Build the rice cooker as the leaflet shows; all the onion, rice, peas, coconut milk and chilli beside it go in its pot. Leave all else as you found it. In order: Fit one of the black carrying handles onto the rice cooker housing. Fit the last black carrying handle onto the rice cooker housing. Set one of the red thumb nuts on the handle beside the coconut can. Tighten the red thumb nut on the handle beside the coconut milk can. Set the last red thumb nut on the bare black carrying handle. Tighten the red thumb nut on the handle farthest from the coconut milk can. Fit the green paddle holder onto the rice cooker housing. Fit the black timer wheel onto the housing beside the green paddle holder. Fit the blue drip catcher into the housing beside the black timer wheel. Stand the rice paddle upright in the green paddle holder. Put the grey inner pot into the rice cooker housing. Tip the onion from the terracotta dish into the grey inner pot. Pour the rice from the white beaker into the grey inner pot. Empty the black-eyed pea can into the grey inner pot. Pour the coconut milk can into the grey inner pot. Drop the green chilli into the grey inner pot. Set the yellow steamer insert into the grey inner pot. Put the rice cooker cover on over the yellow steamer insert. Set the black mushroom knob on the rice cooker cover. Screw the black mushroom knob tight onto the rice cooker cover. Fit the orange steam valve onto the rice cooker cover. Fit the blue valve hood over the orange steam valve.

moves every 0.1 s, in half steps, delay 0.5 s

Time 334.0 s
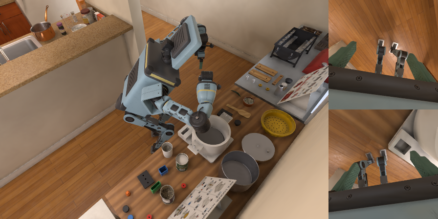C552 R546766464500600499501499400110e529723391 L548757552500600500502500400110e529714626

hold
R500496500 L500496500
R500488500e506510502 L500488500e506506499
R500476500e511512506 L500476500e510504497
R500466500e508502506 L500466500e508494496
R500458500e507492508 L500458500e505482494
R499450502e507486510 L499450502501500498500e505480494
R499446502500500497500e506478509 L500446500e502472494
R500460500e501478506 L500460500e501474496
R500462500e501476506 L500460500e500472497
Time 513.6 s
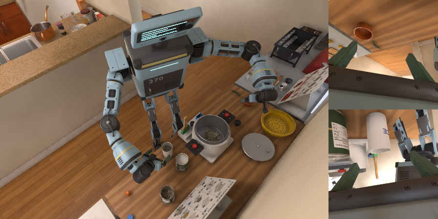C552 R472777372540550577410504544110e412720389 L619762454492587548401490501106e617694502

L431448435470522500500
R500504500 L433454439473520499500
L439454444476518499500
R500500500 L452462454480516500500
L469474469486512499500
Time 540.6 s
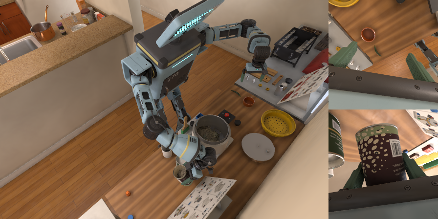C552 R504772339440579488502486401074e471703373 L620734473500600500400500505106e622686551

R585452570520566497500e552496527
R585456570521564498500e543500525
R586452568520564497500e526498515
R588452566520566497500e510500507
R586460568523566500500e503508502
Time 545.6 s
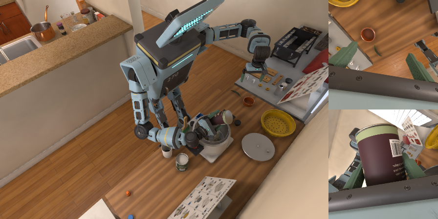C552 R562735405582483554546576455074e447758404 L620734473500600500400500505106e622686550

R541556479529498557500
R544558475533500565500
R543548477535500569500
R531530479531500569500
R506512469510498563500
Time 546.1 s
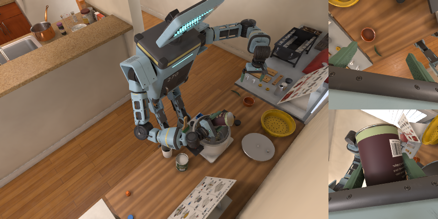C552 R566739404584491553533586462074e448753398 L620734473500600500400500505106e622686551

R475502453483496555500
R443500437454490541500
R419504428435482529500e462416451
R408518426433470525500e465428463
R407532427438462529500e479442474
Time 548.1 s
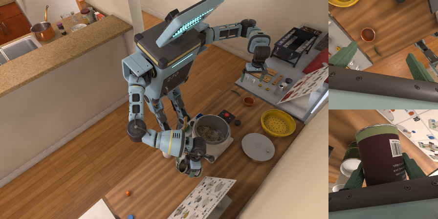C552 R507774340473594481515484402074e451707370 L620734473500600500400500505106e622686551

R440536447489470547500
R464542468493478530500
R484552485498488513500
R497548498
R499536502
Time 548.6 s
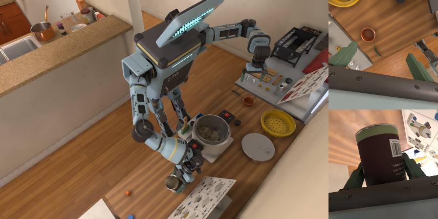C552 R484782321438562451557492418074e456711372 L620734473500600500400500505106e622686551

R502526501
R502520501
R502512501
hold
R500508503
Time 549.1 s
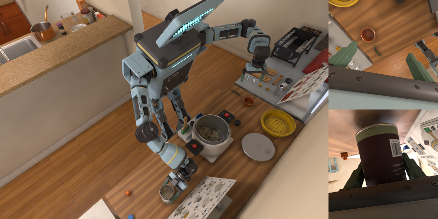C552 R476793315435548441568500426074e460719375 L620734473500600500400500505106e622686551

hold
R500508503501500498526
R500504500500500500500
R501496498
R508484503
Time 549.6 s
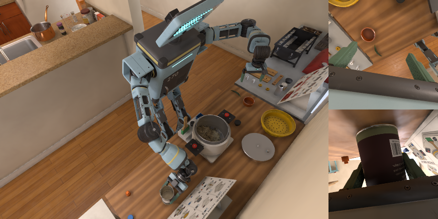C552 R476796315435547440568500426074e461720376 L620734473500600500400500505106e622686551

R513480512
R526468525
R538454536e506470489
R546444542e511464488
R547442543500502500510
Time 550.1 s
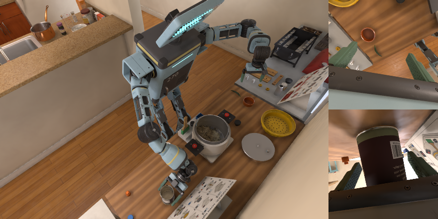C552 R477796315435547440568500426100e461720376 L620734473500600500400500505106e622686550

R539448542498512489500
R526460535498524473500
R509474527497540458500
R499486524497550445500
R496492522496556439500
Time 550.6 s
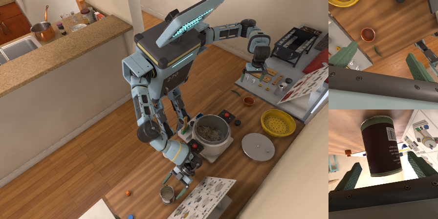C552 R485786322435548440568500427100e461714374 L620734473500600500400500505106e622686551

R497492520497558438500
R500492520497558438500
R500490520497558440500e427488500
R502494521502562444500e430490502
R503496520507566448500e435496506
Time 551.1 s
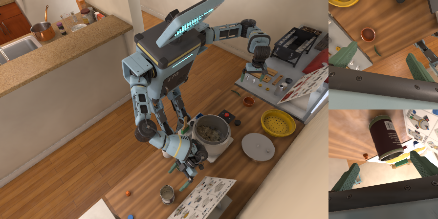C552 R491776331440569459536478409110e453709371 L620734473500600500400500505106e622686551

R500504523512570454500e441504508
R502500521519570459500e447502510
R502508521525570464500e456506512
R502508521530572467500e460506513
R502510521536572472500
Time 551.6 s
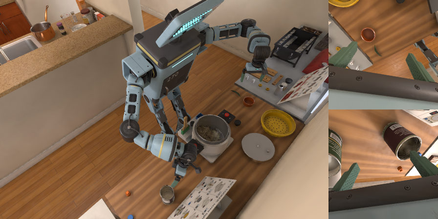C552 R491774336467593482475473407110e438707371 L620734473500600499400500505106e622686551

R502510521540570477500
R500510523545568484500
R500508523550566487500
R500506523554562491500
R499504522559558495500
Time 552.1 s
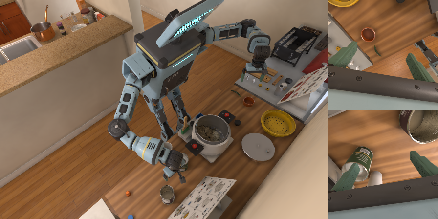C552 R491775343505599514415512449110e423708374 L620734473500600500400500505106e622686551

R500504520564556498500
R500504520566554500500
R501502518561550499500
R499500514556544499500e491516508
R501500508541534499500e492510507
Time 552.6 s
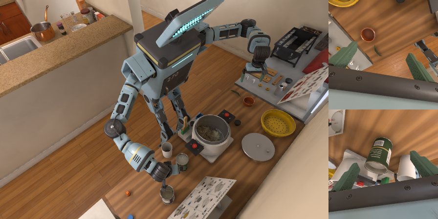C552 R491777348536583543407530518110e419713377 L620734473500600500400500505106e622686551

R501500506526522499500
R500498503513510500500
hold
hold
hold
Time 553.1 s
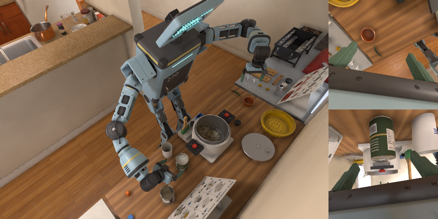C552 R491778353559555559426508567110e418718379 L620734473500600500400500505106e622686551

R503508502
R508518506
R515534514
R521546518
R525548524
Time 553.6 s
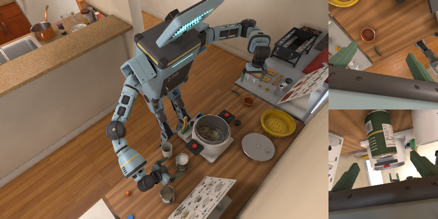C552 R491778353566548559433500575110e417720380 L620734473500600500400500505106e622686551

R529542527
R534534531
R535528534
R533522530
R529520525
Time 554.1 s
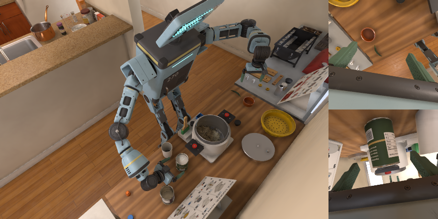C552 R494786357565548559433500574110e420723380 L620734473500600500400500505106e622686551

R521516518
R513510512
R507504508
hold
hold
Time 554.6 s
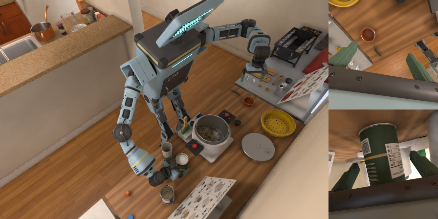C552 R503794365565548559433500574110e423729382 L620734473500600500400500505106e622686551

R498500499498500499492
hold
R500500500500500500492
R501500498500500500492
hold
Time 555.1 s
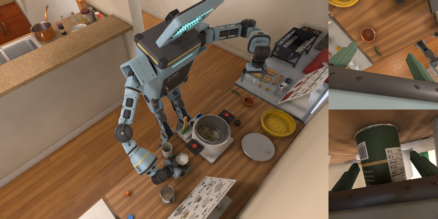C552 R506796367565548559433500574110e425730383 L620734473500600500400500505106e622686551

R500500500500500500492
hold
R500500500500500500492
hold
R500500500500500500492
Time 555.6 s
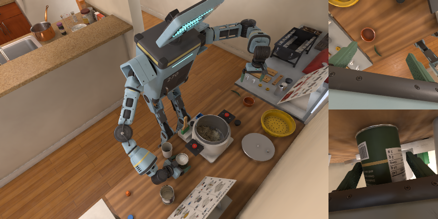C552 R506796367566548558433501574094e424730383 L620734473500600500400500505106e622686551

hold
R500500500500500500492
hold
hold
R500488500
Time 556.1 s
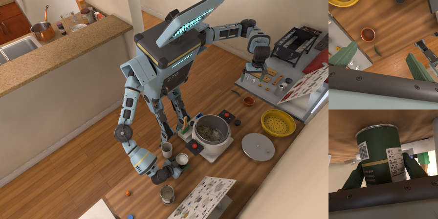C552 R506796367566548558433501574074e424730383 L620734473500600500400500505106e622686551

R500474500
R503448500e477468490
R504428501
R506414502
R509408504500498500500
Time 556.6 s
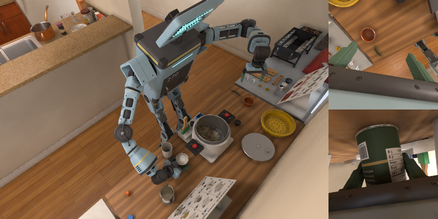C552 R506796367566548558433501574075e424730383 L620734473500600500400500505106e622686551

R512406504
R514406505
R523412510502498501500
R533416513500496500500
R550430520501494498500e525484484
